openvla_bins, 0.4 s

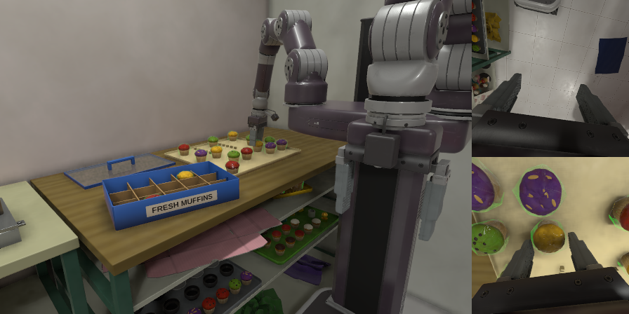R 93 -71 1332, -8 94 32, -50 24 -83, 59. L 195 76 384, 2 96 28, 72 18 -67, 94. Base. Camera 358, -2 -96 -28

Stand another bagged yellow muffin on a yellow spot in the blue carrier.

128 129 129 128 128 128 153 128 128 128 128 128 128 255 128 128 128
